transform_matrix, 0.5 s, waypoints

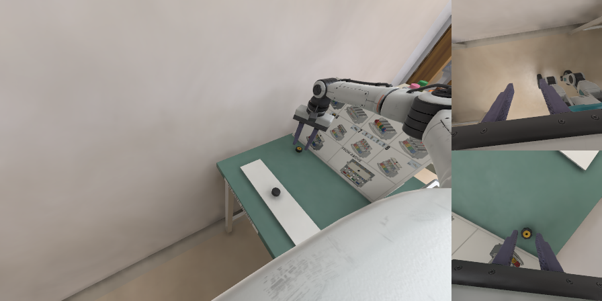R 476 -582 825, 0 0 -100, 92 39 0, 42. L 320 335 1091, 0 0 -100, 1 -100 0, 61. Base. Head -27 46. Camera 141 -37 1358, 61 -32 -72, -46 -89 0
right matrix: -0.387 0.922 0.000 0.476 0.922 0.387 -0.001 -0.582 -0.001 -0.001 -1.000 0.825; gripper: 0.042
left matrix: 1.000 0.007 -0.001 0.320 0.007 -1.000 -0.004 0.335 -0.002 0.004 -1.000 1.091; gripper: 0.061
base: 0.000 0.000 0.000
head: -0.475 0.808

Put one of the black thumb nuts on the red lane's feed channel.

right matrix: -0.386 0.922 -0.001 0.476 0.922 0.386 -0.001 -0.583 0.000 -0.001 -1.000 0.802
left matrix: 1.000 0.007 -0.001 0.320 0.007 -1.000 -0.004 0.335 -0.001 0.004 -1.000 1.091
